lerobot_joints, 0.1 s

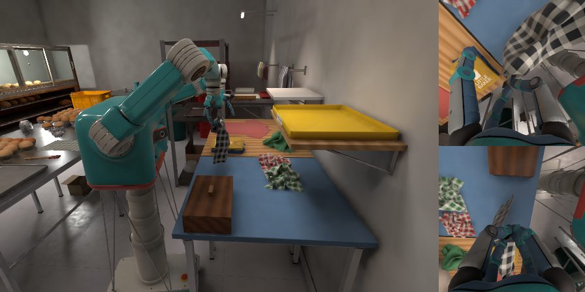R joints 133 28 -96 90 -47 76 128, 366 30 288, 0 -1 -100, -64 77 -1, 0, tips 0 -6 122, 4 0 124, 0 5 121, -8 0 122. L joints 87 59 -50 110 -73 110 -18, 398 208 283, -2 0 -100, -4 -100 0, 0, tips 0 7 120, 76 0 122, 0 -5 118, -75 0 122. Torso joints 404. Base. Camera 327 -928 567, 6 92 -38, 100 -7 -2
{"right_j1.pos": 132.6, "right_j2.pos": 28.4, "right_j3.pos": -96.1, "right_j4.pos": 89.7, "right_j5.pos": -46.8, "right_j6.pos": 76.5, "right_j7.pos": 128.0, "right_grip.pos": 0, "right_thumb_x.pos": 0.0, "right_thumb_y.pos": -5.5, "right_thumb_z.pos": 122.2, "right_index_x.pos": 3.6, "right_index_y.pos": 0.0, "right_index_z.pos": 124.4, "right_middle_x.pos": 0.0, "right_middle_y.pos": 5.3, "right_middle_z.pos": 121.1, "right_ring_x.pos": -8.4, "right_ring_y.pos": 0.0, "right_ring_z.pos": 122.3, "left_j1.pos": 87.4, "left_j2.pos": 59.0, "left_j3.pos": -49.7, "left_j4.pos": 110.2, "left_j5.pos": -72.7, "left_j6.pos": 110.0, "left_j7.pos": -17.9, "left_grip.pos": 0, "left_thumb_x.pos": 0.0, "left_thumb_y.pos": 7.1, "left_thumb_z.pos": 119.8, "left_index_x.pos": 75.5, "left_index_y.pos": 0.0, "left_index_z.pos": 122.0, "left_middle_x.pos": 0.0, "left_middle_y.pos": -4.6, "left_middle_z.pos": 118.5, "left_ring_x.pos": -75.1, "left_ring_y.pos": 0.0, "left_ring_z.pos": 121.8, "t1.pos": 403.8, "forward.pos": 0.0, "left.pos": 0.0, "turn_left.pos": 0.0}

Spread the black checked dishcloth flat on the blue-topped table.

{"right_j1.pos": 132.6, "right_j2.pos": 28.4, "right_j3.pos": -96.1, "right_j4.pos": 89.7, "right_j5.pos": -46.8, "right_j6.pos": 76.5, "right_j7.pos": 128.0, "right_grip.pos": 0, "right_thumb_x.pos": 0.0, "right_thumb_y.pos": 22.3, "right_thumb_z.pos": 97.8, "right_index_x.pos": -35.4, "right_index_y.pos": 0.0, "right_index_z.pos": 79.4, "right_middle_x.pos": 0.0, "right_middle_y.pos": -29.2, "right_middle_z.pos": 85.3, "right_ring_x.pos": 29.7, "right_ring_y.pos": 0.0, "right_ring_z.pos": 85.3, "left_j1.pos": 87.4, "left_j2.pos": 59.0, "left_j3.pos": -49.7, "left_j4.pos": 110.2, "left_j5.pos": -72.7, "left_j6.pos": 110.0, "left_j7.pos": -17.9, "left_grip.pos": 0, "left_thumb_x.pos": 0.0, "left_thumb_y.pos": -15.0, "left_thumb_z.pos": 101.7, "left_index_x.pos": 75.9, "left_index_y.pos": 0.0, "left_index_z.pos": 121.4, "left_middle_x.pos": 0.0, "left_middle_y.pos": 24.6, "left_middle_z.pos": 90.8, "left_ring_x.pos": -75.4, "left_ring_y.pos": 0.0, "left_ring_z.pos": 121.8, "t1.pos": 403.8, "forward.pos": 0.0, "left.pos": 0.0, "turn_left.pos": 0.0}
